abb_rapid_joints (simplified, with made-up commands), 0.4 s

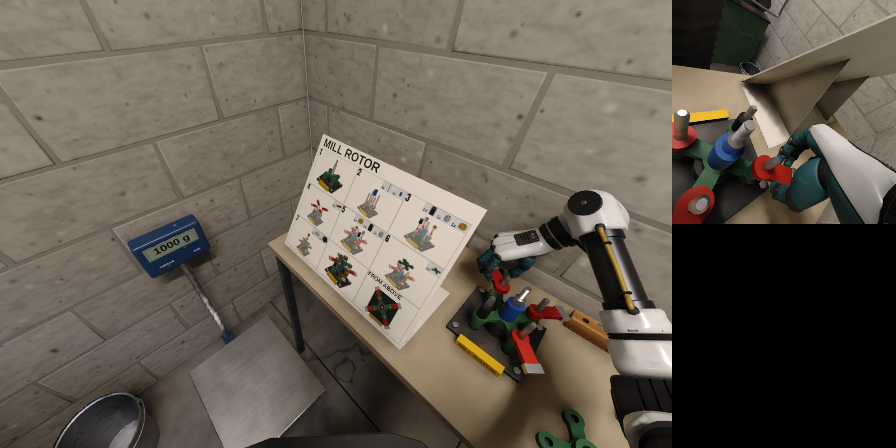R joints 30 47 87 83 -103 -67, 462 -410 106, 4 0 -100, 23 97 1, 23, tips 15 26 124, 23 63 125, 6 66 125, -10 43 57, -22 41 53. Torso joints 364. Base. Camera 90 -9 622, 74 -3 -67, -4 -100 0
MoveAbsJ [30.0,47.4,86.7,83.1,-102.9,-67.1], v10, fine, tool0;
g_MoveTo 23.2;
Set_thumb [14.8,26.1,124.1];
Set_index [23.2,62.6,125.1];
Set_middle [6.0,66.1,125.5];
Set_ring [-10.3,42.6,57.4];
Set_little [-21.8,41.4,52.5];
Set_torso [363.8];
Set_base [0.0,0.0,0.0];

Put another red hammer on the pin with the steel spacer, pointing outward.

MoveAbsJ [29.2,48.1,87.7,83.5,-101.4,-64.9], v10, fine, tool0;
g_MoveTo 8.4;
Set_thumb [14.6,32.9,122.5];
Set_index [23.4,59.8,124.4];
Set_middle [5.9,62.6,124.3];
Set_ring [-10.6,41.9,57.9];
Set_little [-21.5,41.4,52.6];
Set_base [0.1,0.0,0.0];
